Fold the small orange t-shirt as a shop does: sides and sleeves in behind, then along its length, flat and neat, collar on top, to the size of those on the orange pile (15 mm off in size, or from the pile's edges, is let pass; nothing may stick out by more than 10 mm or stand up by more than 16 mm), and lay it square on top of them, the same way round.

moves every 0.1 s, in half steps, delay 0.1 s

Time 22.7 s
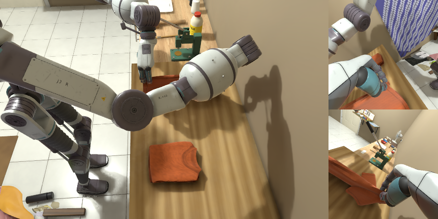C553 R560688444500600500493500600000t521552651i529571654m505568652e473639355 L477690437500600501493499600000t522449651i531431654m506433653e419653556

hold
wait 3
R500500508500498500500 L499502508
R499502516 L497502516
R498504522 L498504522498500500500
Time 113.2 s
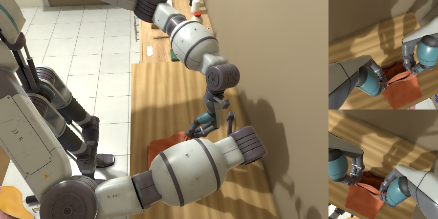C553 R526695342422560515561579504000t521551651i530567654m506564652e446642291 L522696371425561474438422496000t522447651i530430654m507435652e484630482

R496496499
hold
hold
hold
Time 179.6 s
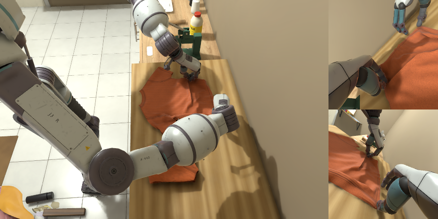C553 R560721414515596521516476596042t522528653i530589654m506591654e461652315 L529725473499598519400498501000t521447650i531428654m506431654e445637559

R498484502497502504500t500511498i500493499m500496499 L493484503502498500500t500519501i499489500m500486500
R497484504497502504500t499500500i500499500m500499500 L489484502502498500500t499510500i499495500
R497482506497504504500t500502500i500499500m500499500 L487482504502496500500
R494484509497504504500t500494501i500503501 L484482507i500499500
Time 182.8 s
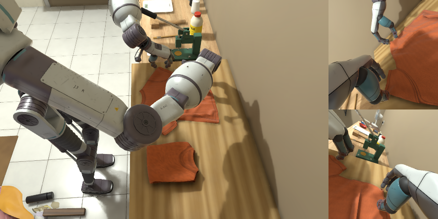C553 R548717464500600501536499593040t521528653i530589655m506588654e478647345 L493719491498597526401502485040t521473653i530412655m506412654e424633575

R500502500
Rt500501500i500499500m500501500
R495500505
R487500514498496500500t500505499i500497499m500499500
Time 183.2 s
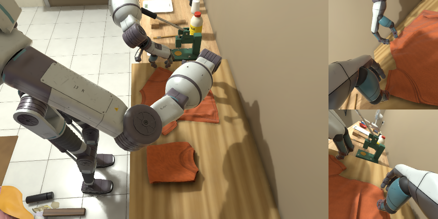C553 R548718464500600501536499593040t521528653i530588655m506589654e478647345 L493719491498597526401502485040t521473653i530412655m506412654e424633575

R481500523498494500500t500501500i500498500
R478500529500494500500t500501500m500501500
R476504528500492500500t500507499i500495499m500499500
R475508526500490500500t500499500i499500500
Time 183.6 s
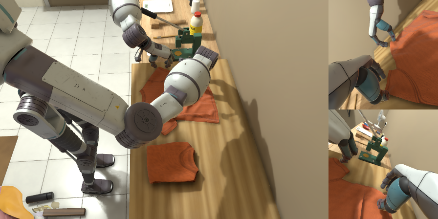C553 R544718469500600500532500595036t522530653i530586655m506589654e478648347 L493719491498597526401502485040t521473653i530412655m506412654e424633575

R479510523500490500500t500501500i500499500m500499500
R482514519500490500500t500496501i500503501m500499501
R487516514500492500500
R490516508500492500500m500499500
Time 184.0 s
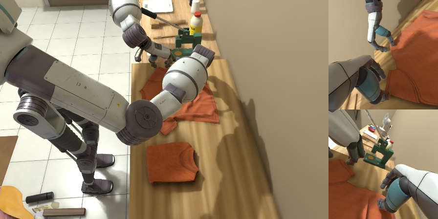C553 R539720473501600500525500597035t521531653i530585655m506587655e478649351 L493719491498597526401502485040t521473653i530412655m506412654e424633575

R493514505500492502500
R495514503500494502500
R498512500500496500500
hold
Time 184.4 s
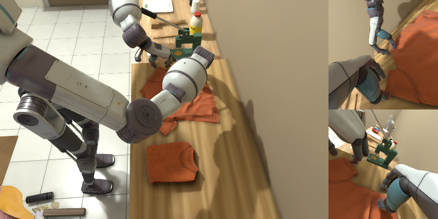C553 R538724475500600499520501598036t521530653i530586655m506586654e478650353 L493719491498597526401502485040t521473653i530412655m506412654e424633575

hold
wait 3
R500498500
hold
hold
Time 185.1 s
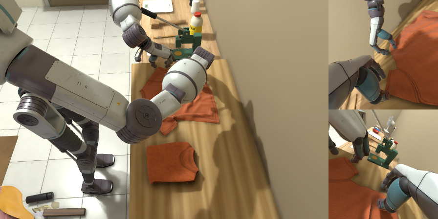C553 R538724474500600500519500598036t521530653i530586655m506586654e478650353 L493719491498597526401502485040t521473653i530412655m506412654e424633575

hold
R498502500
R498504500
R500508500
R502508500
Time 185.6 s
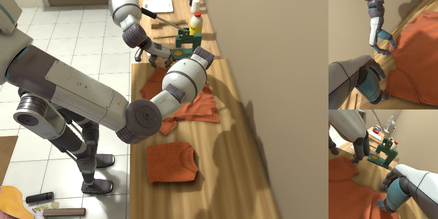C553 R538724474500600500519500598036t521530653i530586655m506586654e478651353 L493719491498597526401502485040t521473653i530412655m506412654e424633575

R500508500
hold
hold
hold
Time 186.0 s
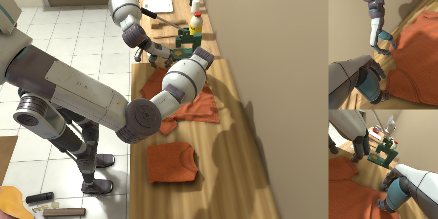C553 R538725474500600500519500598036t522530653i530586655m506586654e477651353 L493719491498597526401502485040t521473653i530412655m506412654e424633575

Rt500502500i500498500m500498500
R500506500t500503500m500499500
Rt500509499i500494499m500498500
R500504498t501518496i500488497m500495498
Rt502524493i500484495m500492497
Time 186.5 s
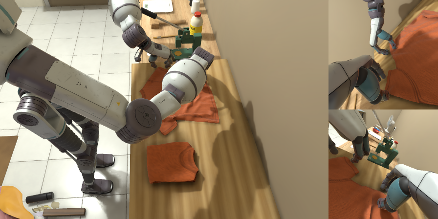C553 R538725474500600499519501598028t521535653i530582654m506584654e478651353 L493719491498597526401502485040t521473653i530412655m506412654e424633575

R500504500502500500500t502516495i500489497m500493498
Rt500501500i500499500m500498500
R500502500t499491504i500505503m500502502
R500504500t499489504i500506503
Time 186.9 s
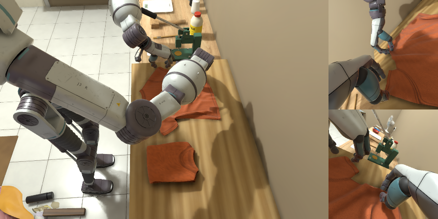C553 R538725474500600500519500598004t523550649i530572652m506578652e477651353 L493719491498597526401502485040t521473653i530412655m506412654e424633575

R500506500
Ri500501501m500499501
R500510498i500501501
hold
R500508498t500494501i500503500m500501500
Rt500493502i500504501
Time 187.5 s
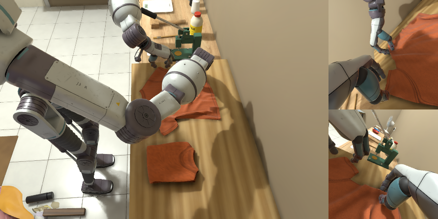C553 R538725475500600500519500598013t522544651i530575654m506579654e477651353 L493719491498597526401502485040t521473653i530412655m506412654e424633575

R500506498t500493502i500505501m500502500
Rt500495501i500501500m499500500
Rt499496501i500501500m500499500
Rt500498501i500498500m500498500
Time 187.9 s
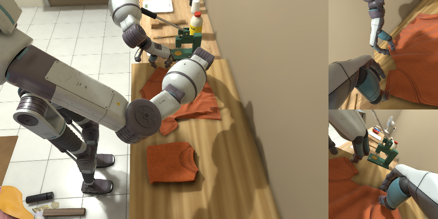C553 R538725475500600500519500598017t522541652i530578654m505579654e477651353 L493719491498597526401502485040t521473653i530412655m506412654e424633575

R501506496t500497501i500499500m501500500
Rt500506499i500494498m500497499 L500500500
R500506498t501515496i500489497m500494498
Rt502522492i500485495m500492497
Rt502521492i500487495m500492497
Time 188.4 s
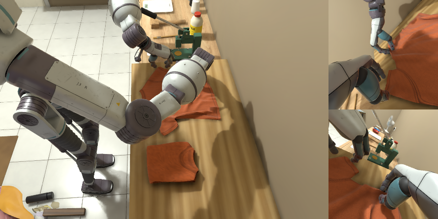C553 R538725474500600500519500598006t522547651i530572653m506576653e477651353 L493719491498597526401502485040t521473653i530412655m506412654e424633575

R500502500t502515494i499489496
R500504500t502512496i499490497m500498500
Rt502509497i499492497m500500501
R500506500t502506498i500494498m500501501
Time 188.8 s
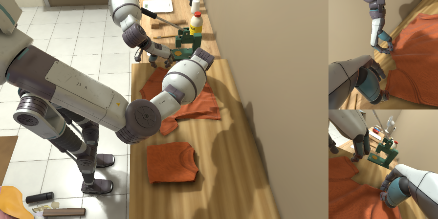C553 R538725474500600500519500598000t521552650i530570653m506569651e477651353 L493719491498597526401502485040t521473653i530412655m506412654e424633575

Rt501502500i500496499m500501501
Rt501499501i500498500m500502501
R500508500t501500501i500497500
Rt501503499i500496499m500500501
Rt502507498i500494498m500498500
R498506500t502514495i500489496m500495498
Rt503518493i499487495m500494498
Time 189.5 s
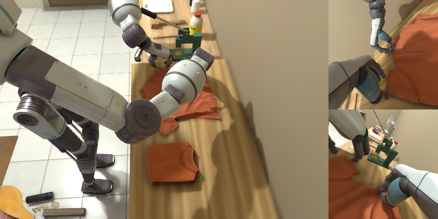C553 R538725475500600500519500598000t521551651i530569653m506570653e477651353 L493719491498597526401502485040t521473653i530412655m506412654e424633575

Rt503521492i499484494m500495498
R500506498t503522491m501496498
Ri500483493m501496498
Rt504522490i499482493m501495498
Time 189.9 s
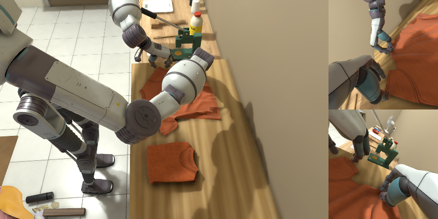C553 R538725474500600500519500598000t521552651i530569654m506567652e477651353 L493719491498597526401502485040t521473653i530412655m506412654e424633575

hold
hold
Rt504523490
hold
Rm500494498
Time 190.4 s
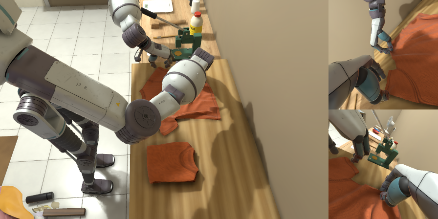C553 R538725475500600501519500598000t521552651i529568654m506566652e477651353 L493719491498597526401502485040t521473653i530412655m506412654e424633575

hold
R502504498i500482492
R502498498498500500500t504524490
R500490498
R500480498
R500474498i500481492m500494497
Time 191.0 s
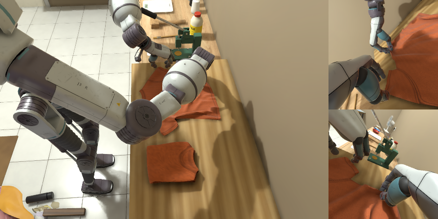C553 R538723474500600500519500598000t521552651i529568654m506566653e477651353 L493719491498597526401502485040t521473653i530412655m506412654e424633575

R500474498
R499474496
R499474496
R499474494
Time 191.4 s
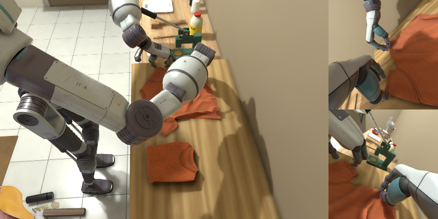C553 R538717473500600500519500598000t521553651i531568654m506566653e478649351 L493719491498597526401502485040t521473653i530412655m506412654e424633575

R500474492
R500474490
R500476490
R498478489
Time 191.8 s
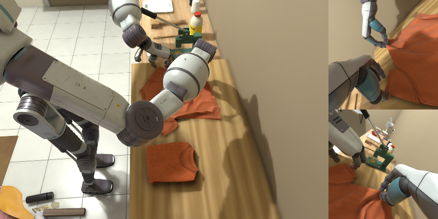C553 R538711471500600500519500598000t521553651i531568654m506566653e479647348 L493719491498597526401502485040t521473653i530412655m506412654e424633575

R498482489
R500486492
R499492496
hold
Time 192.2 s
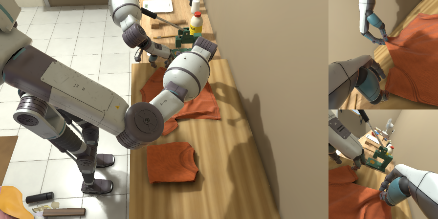C553 R537708470500600500519500598000t521553651i531568654m506566653e479645345 L493719491498597526401502485040t521473653i530412655m506412654e424633575

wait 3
Lt500499500
L500504500t500496500i500504500m500503500
L498510502500502498500i500503500m500501500
L495514503499502496500t501487497i500508498m500504499
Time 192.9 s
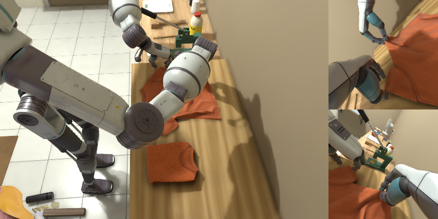C553 R537708469500600500519500598000t521553651i531568654m506566653e479645345 L493720491498597526401502485036t521470653i530414655m506413654e424633575

L495516503499502496500t500499500i500501500m500502500
L497516504499502496500t500495499i500504499
L495518503498502498500t500505502i500498501m500500501
L497516504498502498500t500503501
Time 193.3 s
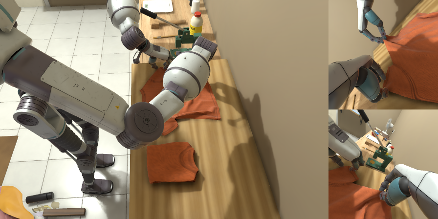C553 R537708470500600500519500598000t521553651i531568654m506566653e479645345 L493722491501597525401505487028t522465652i530418654m506416654e422634575

L498512502498502498500
L498506502500502498500
Lt500501500
L500500500
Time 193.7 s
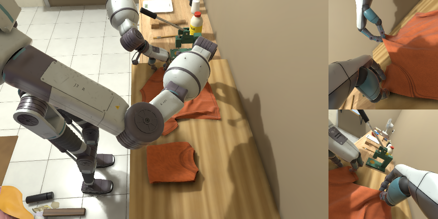C553 R537708470500600500519500598000t521553651i531568654m506566653e479645345 L492725492503597525401506488031t521468653i530416655m506415655e420635576

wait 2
L500504500498500500500
L500508500
L500508500
L500508500
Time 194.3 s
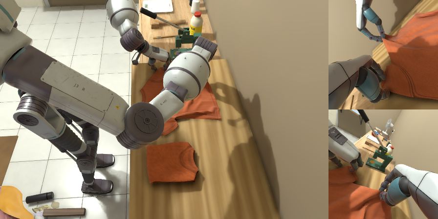C553 R537708469500600500519500598000t521553651i531568654m506566653e479645345 L492725492503597524401506488032t521468653i530416655m506415655e420635576

L500508502
hold
L500506502
Lt501499500i500501500m500502500
L500504502t501497500i500502500
Lt502491499i500506499m500503499
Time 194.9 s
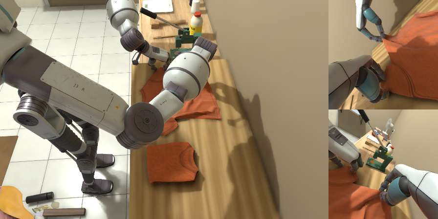C553 R537708469500600500519500598000t521553651i531568654m506566653e479645345 L492726492503597524401506488031t520468653i530416655m506416655e420635576

Lt502485497i500509498m500505498
Lt502485496i500510497m500505498
L500504500t501489497i500508498m500505499
L500504500t500500501i500501500m500501500
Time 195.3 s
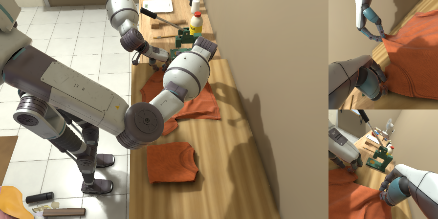C553 R537708470500600500519500598000t521553651i531568654m506566653e479645345 L492726492503597524401506488011t522454650i530426653m506421653e420635576

Lt499508503i500495502m500499501
L498504500i500495502m500499501
L498506500
Lt500504501
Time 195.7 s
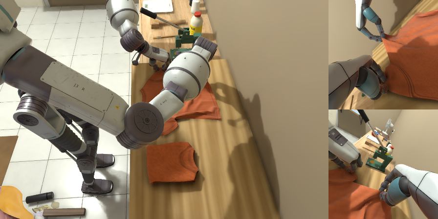C553 R537708469500600500519500598000t521553651i531568654m506566653e479645345 L492726492504597524401507488011t522455651i530426653m506422654e420635576

Li500499501m500501500
L500506502i500498501
Lt500504501
Lt500504502m500500501
L500504502t500503501
Lt501497500i500502500m500502500
Lt501491497i500506498m500504498
Lt502489497i500507498m500504498
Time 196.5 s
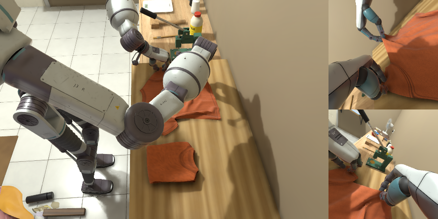C553 R537708469500600500519500598000t521553651i531568654m506566653e479645345 L492726492503597524401506488011t521456652i529426654m506423654e420635576

Lt501488496i500508498m500504498
L498504500m500503499
hold
Lt501495499i500504499
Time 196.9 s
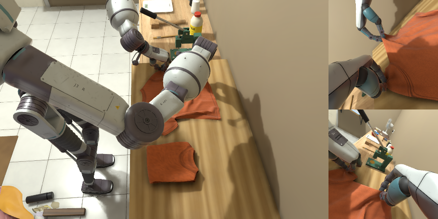C553 R537708470500600500519500598000t521553651i531568654m506566653e479645345 L492726492504597524401507488000t522448650i529431653m506428652e420635576

Lt501498500i500503499m500500501
Lt501497500i500504499m500501501
L500506500t501494498i500506498m500502500
Lt502491497i500508498m500503499
Lt502486494i500511496m500504498
Lt503483493i500513495m500505498
